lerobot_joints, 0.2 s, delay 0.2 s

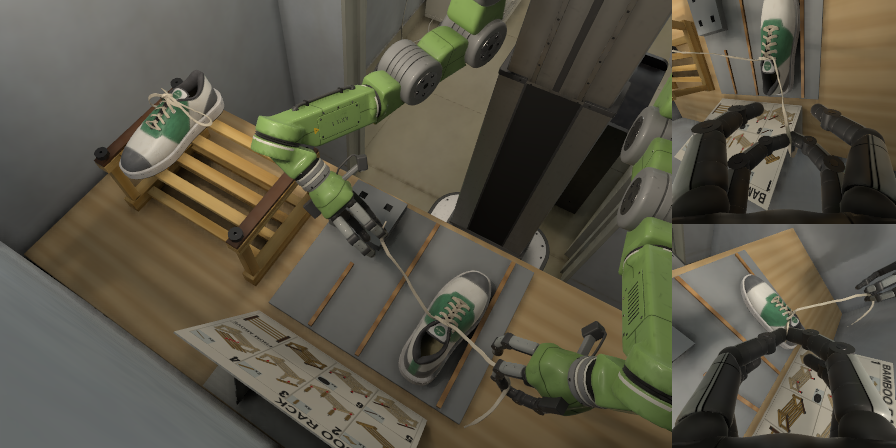R joints 19 -9 88 25 114 -148 7, 513 -146 235, 1 79 -62, 60 49 63, 0, tips 18 -3 144, 18 8 144, -18 31 146, -18 -37 146. L joints 7 30 62 20 90 -151 -29, 622 155 267, -2 -43 -90, 10 90 -43, 52, tips 19 37 146, 18 -31 146, -18 0 139, -18 11 145. Torso joints 749. Base. Camera 880 50 1024, -39 -30 -87, -55 84 -4
{"right_j1.pos": 18.8, "right_j2.pos": -9.0, "right_j3.pos": 88.0, "right_j4.pos": 25.5, "right_j5.pos": 114.2, "right_j6.pos": -147.8, "right_j7.pos": 6.9, "right_grip.pos": 0, "right_thumb_x.pos": 18.4, "right_thumb_y.pos": -2.7, "right_thumb_z.pos": 143.6, "right_index_x.pos": 18.4, "right_index_y.pos": 8.1, "right_index_z.pos": 143.6, "right_middle_x.pos": -18.4, "right_middle_y.pos": 31.3, "right_middle_z.pos": 146.5, "right_ring_x.pos": -18.4, "right_ring_y.pos": -37.3, "right_ring_z.pos": 146.4, "left_j1.pos": 6.9, "left_j2.pos": 29.9, "left_j3.pos": 62.3, "left_j4.pos": 20.3, "left_j5.pos": 90.4, "left_j6.pos": -151.0, "left_j7.pos": -29.1, "left_grip.pos": 41, "left_thumb_x.pos": 18.6, "left_thumb_y.pos": 37.3, "left_thumb_z.pos": 146.4, "left_index_x.pos": 18.4, "left_index_y.pos": -30.7, "left_index_z.pos": 146.5, "left_middle_x.pos": -18.4, "left_middle_y.pos": 0.2, "left_middle_z.pos": 139.0, "left_ring_x.pos": -18.4, "left_ring_y.pos": 11.0, "left_ring_z.pos": 144.6, "t1.pos": 748.6, "forward.pos": 0.0, "left.pos": 0.0, "turn_left.pos": 0.0}

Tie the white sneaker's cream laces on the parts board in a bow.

{"right_j1.pos": 16.8, "right_j2.pos": -11.4, "right_j3.pos": 93.0, "right_j4.pos": 24.8, "right_j5.pos": 115.2, "right_j6.pos": -146.8, "right_j7.pos": 34.9, "right_grip.pos": 0, "right_thumb_x.pos": 18.4, "right_thumb_y.pos": 4.7, "right_thumb_z.pos": 139.9, "right_index_x.pos": 18.4, "right_index_y.pos": -4.4, "right_index_z.pos": 137.9, "right_middle_x.pos": -18.4, "right_middle_y.pos": 31.4, "right_middle_z.pos": 146.4, "right_ring_x.pos": -18.4, "right_ring_y.pos": -37.6, "right_ring_z.pos": 146.5, "left_j1.pos": 1.7, "left_j2.pos": 33.5, "left_j3.pos": 57.9, "left_j4.pos": 24.0, "left_j5.pos": 83.5, "left_j6.pos": -147.8, "left_j7.pos": -46.2, "left_grip.pos": 42, "left_thumb_x.pos": 18.6, "left_thumb_y.pos": 37.3, "left_thumb_z.pos": 146.3, "left_index_x.pos": 18.4, "left_index_y.pos": -30.8, "left_index_z.pos": 147.0, "left_middle_x.pos": -18.4, "left_middle_y.pos": 3.3, "left_middle_z.pos": 137.4, "left_ring_x.pos": -18.4, "left_ring_y.pos": 6.0, "left_ring_z.pos": 142.6, "t1.pos": 744.6, "forward.pos": 0.0, "left.pos": -0.1, "turn_left.pos": 0.0}
